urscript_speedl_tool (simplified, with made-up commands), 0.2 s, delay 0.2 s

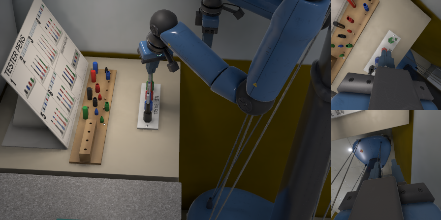R 177 937 1402, -1 100 0, 3 0 100, 30. L -2 946 1276, -14 93 35, 93 0 38, 0. Base. Camera 1943, 3 66 75, 100 -5 0

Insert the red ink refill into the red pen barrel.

right: speedl(in_tool([0.000, 0.000, 0.000, 0.00, 0.00, 0.00]), a=5)
right: rq_move(175)
left: speedl(in_tool([-0.002, -0.001, -0.004, 0.00, 0.00, 0.00]), a=5)
left: rq_move(255)
set_base([0.000, 0.000, 0.00])
